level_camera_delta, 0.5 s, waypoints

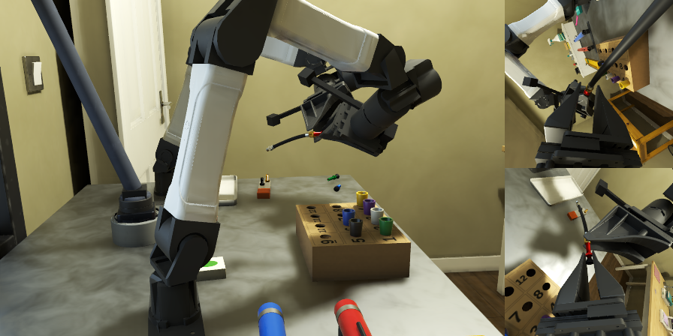R 136 148 881, -22 50 84, 41 -73 54, 13. L 117 154 913, -7 32 -94, 51 83 24, 27. Camera 340, -1 24 97, 100 3 0

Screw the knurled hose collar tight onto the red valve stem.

R499500500500500500490 L500500500500500500481
